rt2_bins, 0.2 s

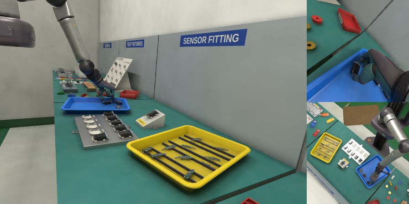R 491 296 821, 6 1 -100, 98 20 6, 23, tips 15 20 124, 15 71 126, 6 44 67, -10 40 59, -21 39 54. Base. Camera 208 -797 1096, 46 86 -23, 89 -46 7

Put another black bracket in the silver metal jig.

0 128 128 135 128 128 128 233 128 128 128 128 128 128 128 128 127 128 129 127 128 129 127 128 128 128
